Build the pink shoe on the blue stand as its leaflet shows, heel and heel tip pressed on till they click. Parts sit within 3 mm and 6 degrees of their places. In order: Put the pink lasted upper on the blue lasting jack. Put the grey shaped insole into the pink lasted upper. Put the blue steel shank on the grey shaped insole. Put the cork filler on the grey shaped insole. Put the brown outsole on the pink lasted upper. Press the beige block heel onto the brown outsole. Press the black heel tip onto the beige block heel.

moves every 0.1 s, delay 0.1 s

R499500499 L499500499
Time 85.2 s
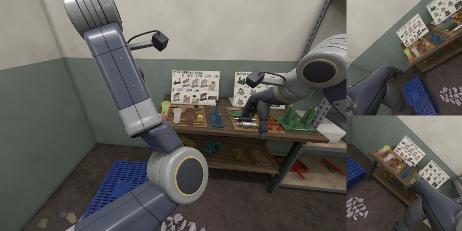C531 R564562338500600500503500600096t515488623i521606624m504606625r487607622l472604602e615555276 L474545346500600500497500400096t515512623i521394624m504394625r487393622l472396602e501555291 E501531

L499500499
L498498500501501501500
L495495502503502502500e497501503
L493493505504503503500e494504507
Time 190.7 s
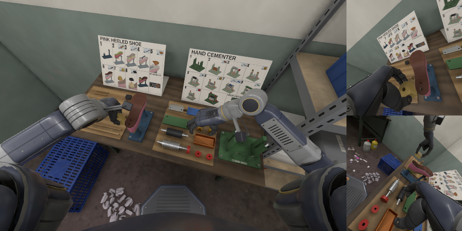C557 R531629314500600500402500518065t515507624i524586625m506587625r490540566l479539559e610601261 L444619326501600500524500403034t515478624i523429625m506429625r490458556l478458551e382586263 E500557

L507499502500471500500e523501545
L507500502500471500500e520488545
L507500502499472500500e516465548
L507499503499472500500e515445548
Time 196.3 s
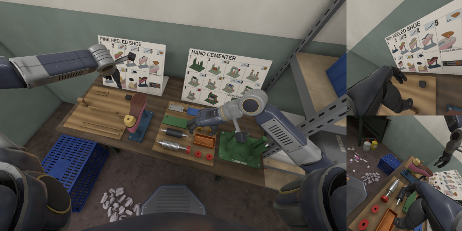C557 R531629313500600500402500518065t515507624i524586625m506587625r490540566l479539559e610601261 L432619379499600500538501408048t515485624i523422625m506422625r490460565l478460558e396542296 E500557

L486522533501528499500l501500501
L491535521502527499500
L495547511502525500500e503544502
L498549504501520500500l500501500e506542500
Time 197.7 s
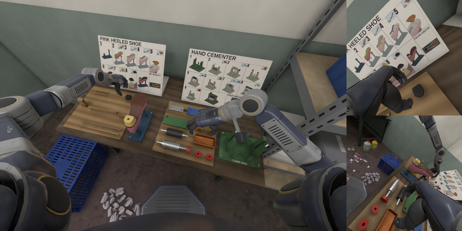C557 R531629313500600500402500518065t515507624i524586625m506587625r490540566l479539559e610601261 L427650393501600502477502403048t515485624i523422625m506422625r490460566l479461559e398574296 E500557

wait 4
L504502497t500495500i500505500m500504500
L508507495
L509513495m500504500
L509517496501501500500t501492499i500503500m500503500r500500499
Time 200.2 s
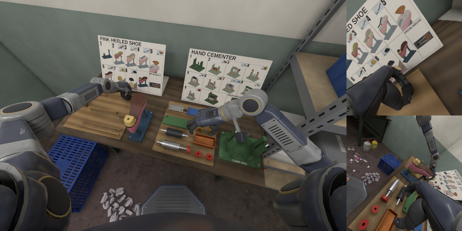C557 R531629313500600500402500518065t515507624i524586625m506587625r490540566l479539559e610601261 L431662391501600503476503403026t515474624i524434626m506432625r490460565l479461559e401580297 E500557

Lt500494499i500503499m500503499r500499499l500500498
Lt501489498i499505498m500505498r500500497
Lm500505498l501500497
Lr500500497l501500497
Lr500500497
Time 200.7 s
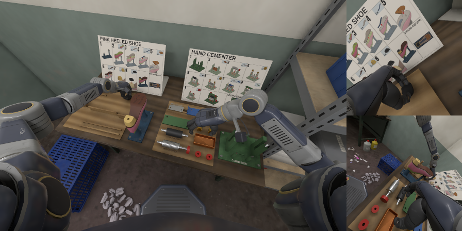C557 R531629313500600500402500518065t515507624i524586625m506587625r490540566l479539559e610601261 L431662391501600503476503403021t515470623i523435625m506433625r490460564l479461558e401580297 E500557

Lr500500497l500500498
Lr500500497l500500498
Ll500500498
Lt501490497i499506499m500507498r500499497l500499498
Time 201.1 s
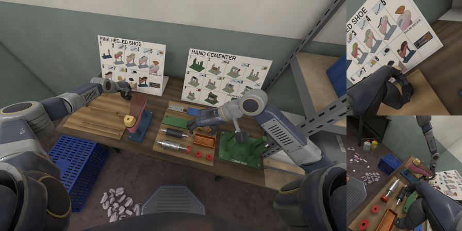C557 R531629313500600500402500518065t515507624i524586625m506587625r490540566l479539559e610601261 L431662391501600503476503403021t515470623i523435625m506432625r491460559l479461554e401580297 E500557

L499501498t501489497l500499498
L499502498r499499498
L500503499r499499499l500499499
hold
Lr500499499l500499499
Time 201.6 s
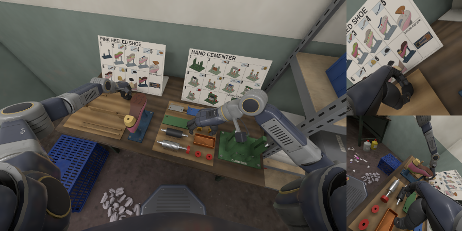C557 R531629314500600500402500518065t515507624i524586625m506587625r490540566l479539559e610601261 L431662392501600503476503403021t515470623i523436625m506432625r490459557l479460552e401580297 E500557

hold
L499503498
Lr500499499
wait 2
L499501498
L499499498
L499498499
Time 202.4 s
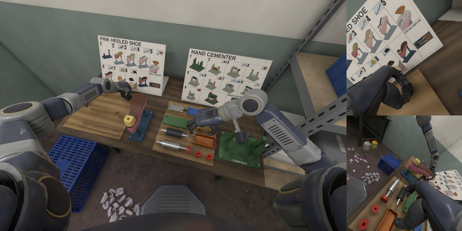C557 R531629314500600500402500518065t515507624i524586625m506587625r490540566l479539559e610601261 L431661392501600503476503403021t515470623i523436625m506432625r490457556l478459551e401580297 E500557

L499497499
L500496498
L500497498
hold
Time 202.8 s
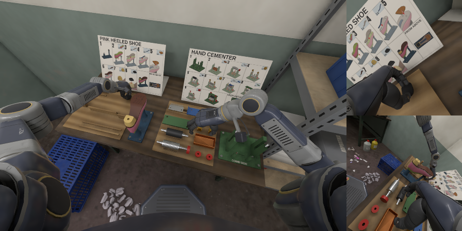C557 R531629313500600500402500518065t515507624i524586625m506587625r490540566l479539559e610601261 L431661391501600503476503403021t515470623i523436625m506432625r490457556l478459551e401579296 E500557

hold
hold
L501491499
L501481499
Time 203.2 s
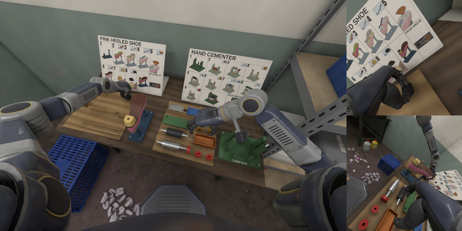C557 R531629313500600500402500518065t515507624i524586625m506587625r490540566l479539559e610601261 L431661391501600503476503403021t515470623i523436625m507432625r490457556l478459551e401579296 E500557

L500471499
L500462498e490476499
L502453495e488469498
L504449489e486466494
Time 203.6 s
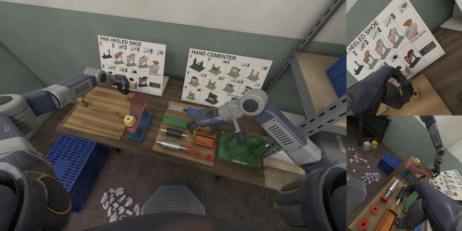C557 R531629313500600500402500518065t515507624i524586625m506587625r490540566l479539559e610601261 L431646391501600503476503403021t515470623i523436625m507433625r490457556l478459551e397572296 E500557

L508453476e482466486
L513461463500501500500e481468481
L516471454e482471477
L518479449e484477476
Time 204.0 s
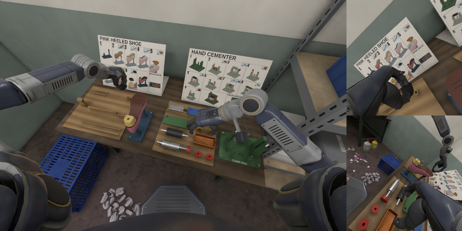C557 R531629313500600500402500518065t515507624i524586625m506587625r490540566l479539559e610601261 L435627379501600504475504403021t515470623i523436625m507433625r490457556l478459551e389556289 E500557

L519484447499501500500e487482477
L519485447e487484475
L519485447e489487476
L520484447e491490478
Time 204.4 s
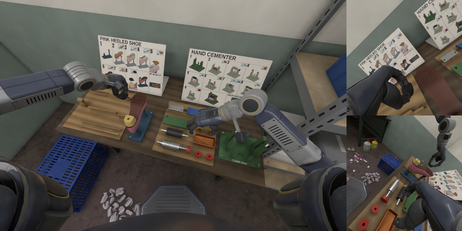C557 R531629314500600500402500518065t515507624i524586625m506587625r490540566l479539559e610601261 L443620356500600503474503403021t515470623i523436625m507433625r490457556l478459551e382547278 E500557

L519485449500501499500e493491479
L517488452e494493481
L515495459
L512502469
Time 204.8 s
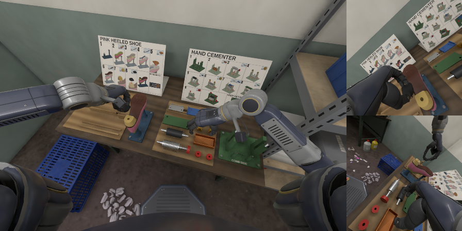C557 R531629314500600500402500518065t515507624i524586625m506587625r490540566l479539559e610601261 L450615335501600504474504404021t515470623i523436625m507433625r490457556l478459551e378543268 E500557

L507507484
L502509495
L500507499
L500503499
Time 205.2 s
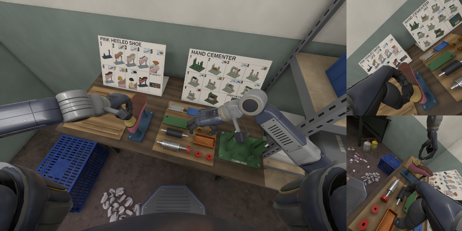C557 R531630314500600500402500518065t515507624i524586625m506587625r490540566l479539559e610601261 L453617329501600503474504404021t515470623i523436625m507433625r490457556l478459551e377547266 E500557

L500501499
hold
hold
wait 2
L500500499499499501500
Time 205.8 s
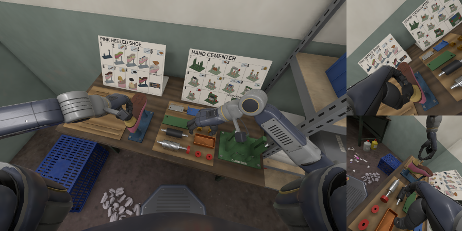C557 R531629314500600500402500518065t515507624i524586625m506587625r490540566l479539559e610601261 L453618329501600503474503404021t515470623i523436625m507433625r490457556l478459551e377548266 E500557

L500501499
L500502499500499500500
L500504499
L500504499
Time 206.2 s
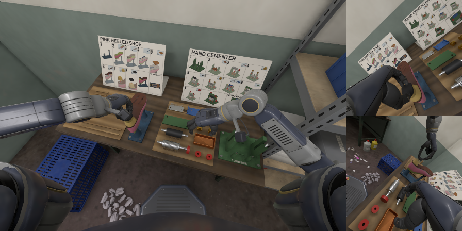C557 R531630314500600500402500518065t515507624i524586625m506587625r490540566l479539559e610601261 L452619329501600502475503403021t515470623i523436625m507433625r490457556l478459551e377548267 E500557

L501504499
hold
hold
hold
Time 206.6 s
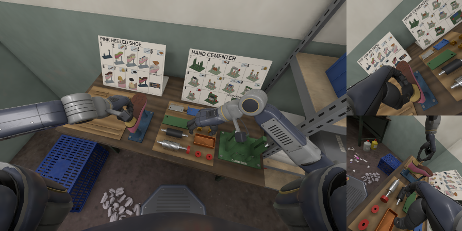C557 R531630314500600500402500518065t515507624i524586625m506587625r490540566l479539559e610601261 L453621329501600503475503403021t514470623i523436625m507432625r490457556l478459551e377550267 E500557

L500501499
L500504499
L500507499
L500508499
L500509499
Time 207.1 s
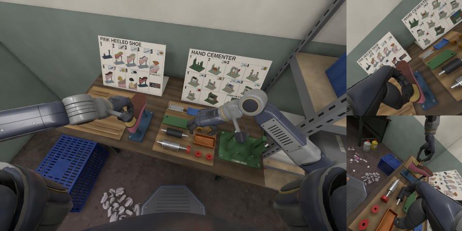C557 R531629314500600500402500518065t515507624i524586625m506587625r490540566l479539559e610601261 L453622329501600503475503403021t514470623i523436625m507433625r490457556l478459551e377551268 E500557

L500511499
L499512499
hold
hold
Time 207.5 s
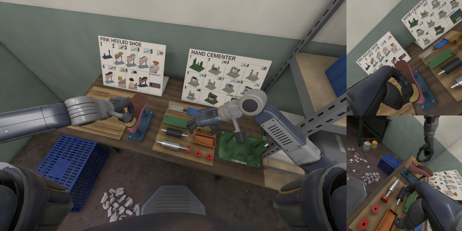C557 R531630314500600500402500518065t515507624i524586625m506587625r490540566l479539559e610601262 L453623329501600503475503403021t513471623i523437625m507433625r490457556l478459551e377553268 E500557

hold
L499504499
L499501499t502497499i500497500m500500499r500501502l500500501
L500499498t502513501i501484501m500487500r500501504l501501505
L500497498t502524501i501475500m500479500r500502508l501503506
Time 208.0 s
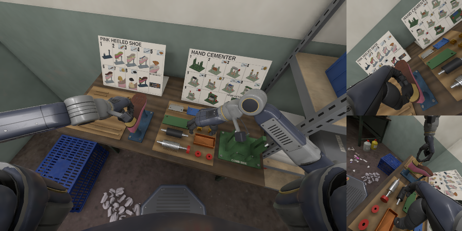C557 R531630314500600500402500518065t515507624i524586625m506587625r490540566l479539559e610601261 L453623329501600502475502403021t513471623i523437625m507433625r490458556l478459551e377552268 E500557

L500491499t501526501i501478500m500481500r500501505l501502506
L500483499t500515500
L500473501500498500500t500505500m500496500r500500502l500500503e504476501
L499464503499495500500e505469501
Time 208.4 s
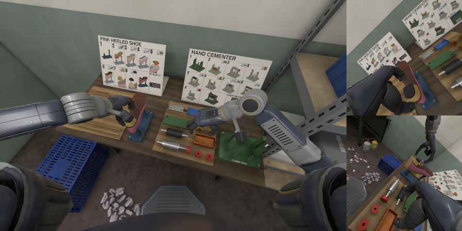C557 R531629314500600500402500518065t515507624i524586625m506587625r490540566l479539559e610601261 L453619329501600502475503403069t515495624i524412625m507412625r490460563l479461558e377549267 E500557

L499457505498490500500r500500502e504478503
L498454507498486500500r500500502e505496509
L498459507499487501500e503507513
L498468506499490500500e504510514
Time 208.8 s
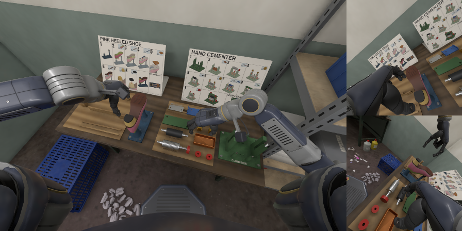C557 R531629314500600500402500518065t515507624i524586625m506587625r490540566l479539559e610601261 L452601331500600501489501401070t515496625i524411625m507411625r490460565l479461560e379541268 E500557

L499478504499494500500e502506510
L499487502
L499493500500499500500
L500496499500499500500
